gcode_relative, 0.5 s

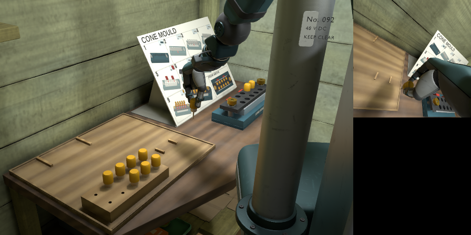R 425 295 151, -1 0 -100, 80 59 -1, 8, tips 15 30 124, 15 62 125, 7 45 62. Base. Camera -421 262 515, 89 8 -44, 10 -100 1

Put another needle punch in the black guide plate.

G91 G1 X103.8 Y-55.0 Z6.1 A0.1 B0.0 C-11.2 S0.0
